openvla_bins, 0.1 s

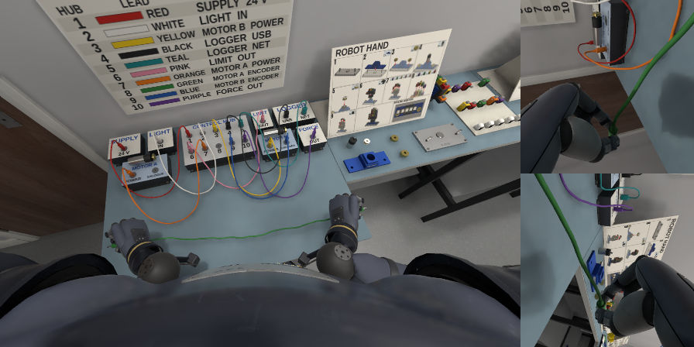R 263 101 587, 78 7 63, -25 -88 41, 1, tips 14 35 124, 17 56 126, 6 45 63, -10 43 56, -22 42 51. L -360 179 547, -79 41 45, 22 88 -41, 2, tips 14 -34 125, 16 -57 127, 7 -45 63, -10 -43 56, -22 -42 51. Base. Head 0 63. Camera 667, 0 -45 -89

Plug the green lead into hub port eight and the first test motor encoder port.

121 122 125 127 120 134 0 128 126 128 127 129 128 128 128 128 128 128 128 128 128 128 129 111 132 128 138 125 0 128 128 128 128 128 128 128 128 128 128 128 128 128 128 128 128 128 128 128 128
